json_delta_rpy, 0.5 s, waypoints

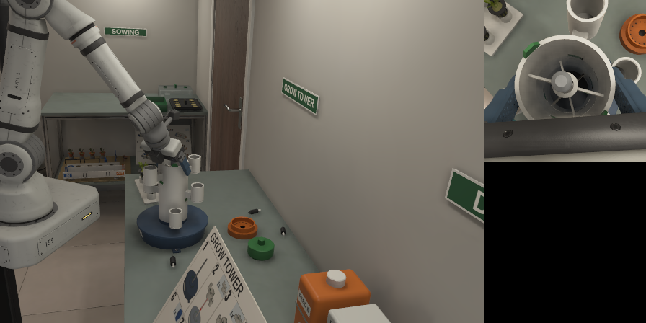R 374 268 1026, 9 56 -83, 99 -16 0, 89. Base. Camera 899 -809 1509, -26 90 -36, 95 30 6

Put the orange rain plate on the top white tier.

{"arm": {"position": {"x": 0.3, "y": 0.3, "z": -0.2}, "rotation": {"roll": -0.1, "pitch": 0.3, "yaw": 0.0}, "grip": 0.94}, "base": {"forward": -0.4, "left": 0.0, "turn_left": 0.0}}
